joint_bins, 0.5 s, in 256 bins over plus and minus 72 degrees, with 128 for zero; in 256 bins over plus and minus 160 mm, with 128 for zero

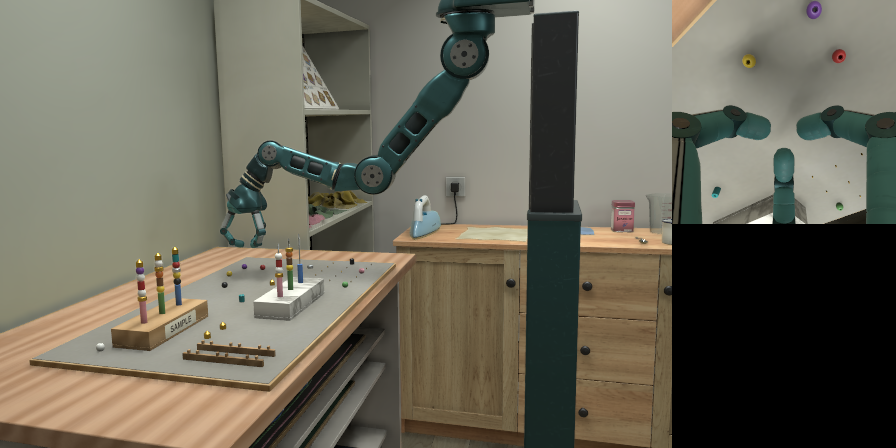R joints -5 33 76 12 -71 161, 613 69 90, -1 0 -100, -92 -40 1, 26, tips 0 -21 137, 18 10 137, -18 11 136. Torso joints 764. Base. Camera -104 1545 405, 31 -94 -16, -95 -31 -3

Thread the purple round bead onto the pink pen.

139 146 77 123 162 134 44 128 128 128 128 128 128 128 128 128 128 128 128 128
